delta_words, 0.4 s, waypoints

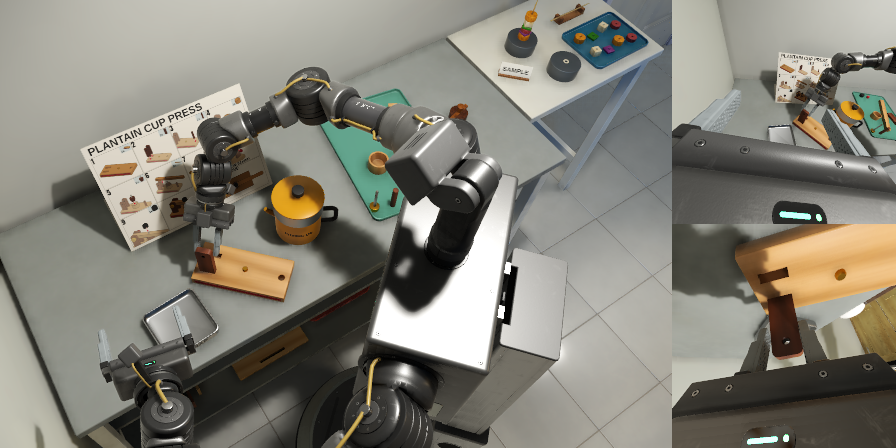R -252 1334 752, -11 83 -54, 98 -1 -21, 38. L -273 967 396, -39 34 86, 92 5 39, 110. Base. Camera 1435, 4 85 53, 100 -5 0

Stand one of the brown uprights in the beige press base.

R left 1 down 22 near 1 tipaway 1 close 10 L left 3 down 1 away 1 tipaway 0 B500500500
